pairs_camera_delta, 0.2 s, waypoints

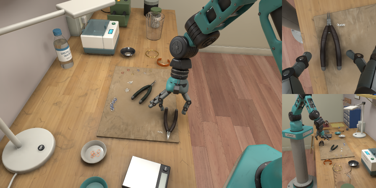R 119 56 710, -10 93 36, -98 -16 12, 64, tips 0 -40 122, 19 83 111, 0 38 123, -19 83 111. Camera 612, 2 -70 -71

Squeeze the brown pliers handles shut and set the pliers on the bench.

position x=-1 y=+10 z=+12 rotation rx=+0.3 ry=-0.4 rz=-0.2 grip=-1 thumb thumb_x=+0 thumb_y=+0 thumb_z=+0 index index_x=+0 index_y=+3 index_z=-3 middle middle_x=+0 middle_y=+0 middle_z=+0 ring ring_x=+0 ring_y=+3 ring_z=-3
